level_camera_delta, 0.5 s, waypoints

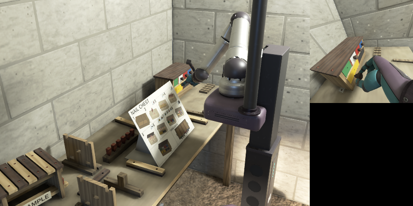R 158 781 1920, -64 67 37, 51 1 86, 8, tips 15 30 124, 15 61 125, 7 45 63, -10 43 56, -22 42 51. Base. Camera 930, -1 43 90, 100 3 0

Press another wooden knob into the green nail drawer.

R487507536513500520492t502516495i503485495r500500500l501499500 B500500500
